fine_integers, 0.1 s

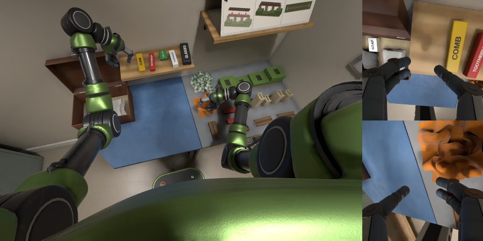R 489 -258 102, 13 48 -87, -22 -84 -50, 46, tips 0 -32 145, 12 31 147, -12 31 147. L 694 128 344, 20 0 -98, 2 -100 1, 41, tips 0 29 146, 12 -29 146, -12 -29 146. Base. Camera 93 -15 879, 40 -10 -91, -24 -97 0
48900,-25767,10173,-26038,3399,-938,4648,0,-3213,14530,1152,3149,14690,-1151,3143,14691,69427,12761,34371,31210,282,3118,4145,0,2945,14553,1152,-2888,14645,-1151,-2933,14639,0,0,0

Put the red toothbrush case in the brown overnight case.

48888,-25760,10184,-26031,3396,-940,4697,0,-3153,14532,1152,3098,14690,-1151,3096,14691,71736,7932,34271,31364,275,2147,4171,0,3056,14530,1152,-2821,14651,-1151,-2826,14642,0,-4,1
